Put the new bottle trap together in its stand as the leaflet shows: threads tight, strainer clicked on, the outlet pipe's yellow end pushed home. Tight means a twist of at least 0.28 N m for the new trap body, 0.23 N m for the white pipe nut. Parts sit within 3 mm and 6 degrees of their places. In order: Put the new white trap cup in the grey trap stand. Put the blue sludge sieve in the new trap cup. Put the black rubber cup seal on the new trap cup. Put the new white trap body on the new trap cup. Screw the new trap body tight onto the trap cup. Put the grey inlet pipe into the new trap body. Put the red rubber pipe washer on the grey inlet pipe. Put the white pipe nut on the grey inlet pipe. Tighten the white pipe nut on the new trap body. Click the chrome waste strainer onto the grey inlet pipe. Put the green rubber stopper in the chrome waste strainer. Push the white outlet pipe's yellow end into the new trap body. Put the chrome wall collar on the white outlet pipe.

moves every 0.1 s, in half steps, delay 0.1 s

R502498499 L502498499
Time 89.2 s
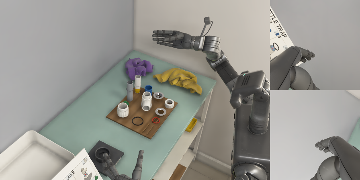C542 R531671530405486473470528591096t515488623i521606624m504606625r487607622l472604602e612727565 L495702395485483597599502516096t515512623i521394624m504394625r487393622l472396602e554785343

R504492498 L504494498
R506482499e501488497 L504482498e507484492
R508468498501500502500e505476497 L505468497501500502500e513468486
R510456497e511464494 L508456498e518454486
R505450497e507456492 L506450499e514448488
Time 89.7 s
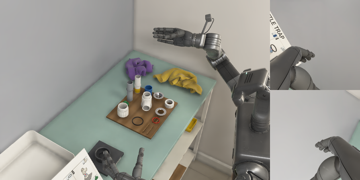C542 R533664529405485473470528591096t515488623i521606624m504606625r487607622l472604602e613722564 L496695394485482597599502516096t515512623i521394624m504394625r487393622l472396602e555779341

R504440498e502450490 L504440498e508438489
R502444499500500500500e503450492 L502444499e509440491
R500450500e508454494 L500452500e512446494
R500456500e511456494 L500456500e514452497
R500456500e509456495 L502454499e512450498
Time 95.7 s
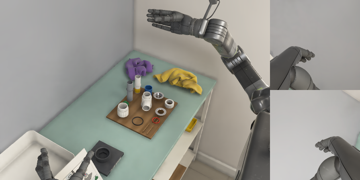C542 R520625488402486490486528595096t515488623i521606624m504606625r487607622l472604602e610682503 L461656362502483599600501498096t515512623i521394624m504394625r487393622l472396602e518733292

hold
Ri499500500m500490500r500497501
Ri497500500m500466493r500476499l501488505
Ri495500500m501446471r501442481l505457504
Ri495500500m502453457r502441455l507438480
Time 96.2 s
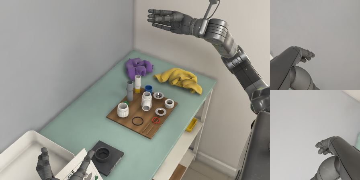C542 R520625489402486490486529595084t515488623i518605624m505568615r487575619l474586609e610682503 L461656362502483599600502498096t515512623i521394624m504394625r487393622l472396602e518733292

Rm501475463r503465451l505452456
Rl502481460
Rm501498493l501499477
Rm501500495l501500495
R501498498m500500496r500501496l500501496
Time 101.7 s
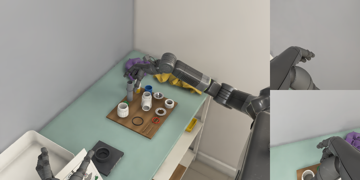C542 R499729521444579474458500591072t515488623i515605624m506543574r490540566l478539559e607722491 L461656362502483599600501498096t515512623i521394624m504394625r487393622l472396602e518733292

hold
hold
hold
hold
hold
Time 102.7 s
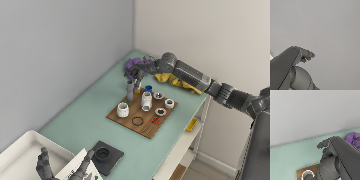C542 R499729521444579474458500591072t515488623i515605624m506543574r490540566l478539559e607722491 L461656362502483599600502498096t515512623i521394624m504394625r487393622l472396602e518733292

hold
hold
hold
hold
hold
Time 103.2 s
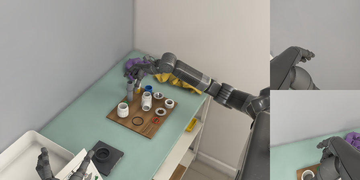C542 R499729521444579474458500591072t515488623i515605624m506543574r490540566l478539559e607722491 L461656362502483599600502498096t515512623i521394624m504394625r487393622l472396602e518733292

hold
hold
hold
hold
hold
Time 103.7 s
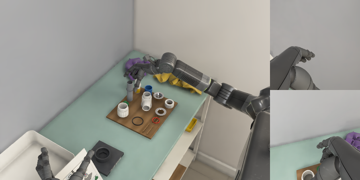C542 R499729521444579474458500591072t515488623i515605624m506543574r490540566l478539559e607722491 L461656362502483599600502498096t515512623i521394624m504394625r487393622l472396602e518733292

hold
R501506498t500502501i500492502
R501518498t500507502i500487502
R498540499t500512501i500484501
R498558499t500513501i500489500
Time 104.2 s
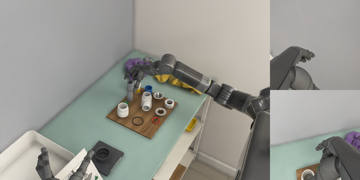C542 R499733521444579474458500591058t515494625i515592626m506543574r490540566l478539559e608724490 L461656362502483599600502498096t515512623i521394624m504394625r487393622l472396602e518733292

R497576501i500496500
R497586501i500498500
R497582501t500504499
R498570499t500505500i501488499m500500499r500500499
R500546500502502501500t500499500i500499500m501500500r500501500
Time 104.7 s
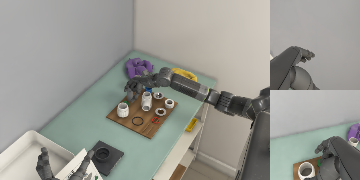C542 R498753521444579474457500590042t515506625i515583625m506543574r490540566l478539559e609731486 L461656362502483599600501498096t515512623i521394624m504394625r487393622l472396602e518733292

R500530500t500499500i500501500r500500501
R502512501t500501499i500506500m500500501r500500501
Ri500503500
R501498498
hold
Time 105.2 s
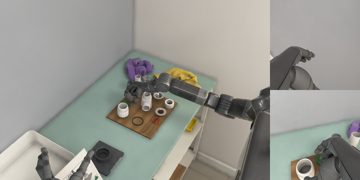C542 R498757521444579474458500591042t515508624i515586625m506543575r490540566l478539559e609732484 L461656362502483599600502498096t515512623i521394624m504394625r487393622l472396602e518733292

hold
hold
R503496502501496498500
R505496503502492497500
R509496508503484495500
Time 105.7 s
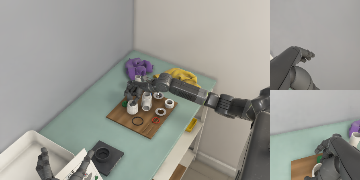C542 R498757522446580473455499589042t515508624i515586625m506543575r490540566l478539559e609731485 L461656362502483599600502498096t515512623i521394624m504394625r487393622l472396602e518733292

R513496513504476493500
R517494518505468491500
R517494518506464490500e499462525
R518496516506462490500
R520494517508464491500
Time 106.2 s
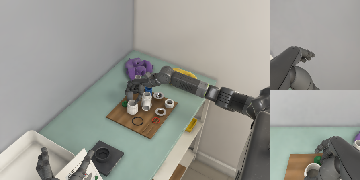C542 R502757525460585465434500575042t515508624i515586625m506543575r490540566l478539559e608724490 L461656362502483599600502498096t515512623i521394624m504394625r487393622l472396602e518733292

R518494513509466494500
R516494512508470495500
R511496509505478496500
R507496504504486498500
hold
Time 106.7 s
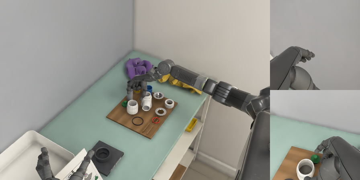C542 R505757528473588461419500558042t515508624i515586625m506543575r490540566l478539559e605720492 L461656362502483599600501498096t515512623i521394624m504394625r487393622l472396602e518733292

R503498499
hold
hold
hold
R499504497
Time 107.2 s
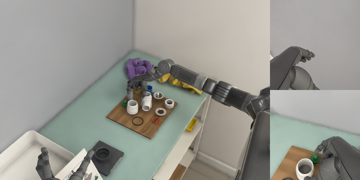C542 R506757528473588462418500557042t515508624i515586625m506543575r490540566l478539559e605720492 L461656362502483599600501498096t515512623i521394624m504394625r487393622l472396602e518733292

R499512495501500498500
R495524490
R492532486
R489538484
R489534487
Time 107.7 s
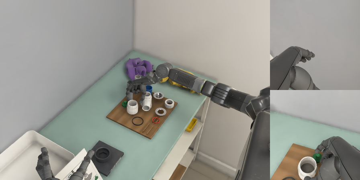C542 R504764526474589462418500557042t515508624i515586625m506543575r490540566l478539559e603722490 L461656362502483599600501498096t515512623i521394624m504394625r487393622l472396602e518733292

R490524489
R495514492
hold
R501500498
hold
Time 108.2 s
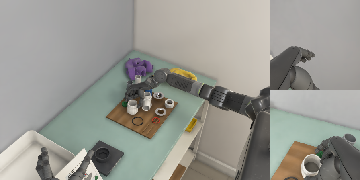C542 R502768524474589462418500557042t515508624i515586625m506543575r490540566l478539559e602724489 L461656362502483599600502498096t515512623i521394624m504394625r487393622l472396602e518733292

hold
R501498498
hold
hold
hold
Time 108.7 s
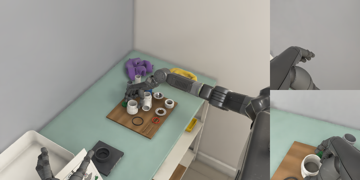C542 R502768525474589462418500557042t515508624i515586625m506543575r490540566l478539559e601724489 L461656362502483599600501498096t515512623i521394624m504394625r487393622l472396602e518733292

R502498497
hold
hold
hold
Rt500506500i500495500
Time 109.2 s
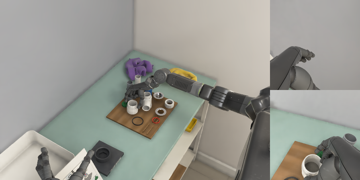C542 R502768524473589462418500557042t515508624i515586625m506543575r490540566l478539559e602724489 L461656362502483599600501498096t515512623i521394624m504394625r487393622l472396602e518733292

hold
Rt500505500i500495500
Rt500504500i500495500
Rt500503500i500495500
Rt500503500i500495500
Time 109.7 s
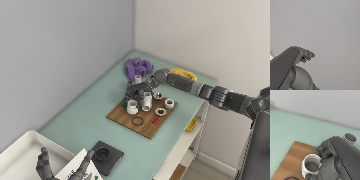C542 R502768524474589462418500557031t515515624i515578625m506543575r490540566l478539559e602724489 L461656362502483599600502498096t515512623i521394624m504394625r487393622l472396602e518733292

Rt500499500i500495500
Rt500503500i500497500
Rt501511499i501490499m500500497r500500498l501500498
Rt501520497i501484497r500500497
Rt501521497i502481496m500500497r500500497l501500497
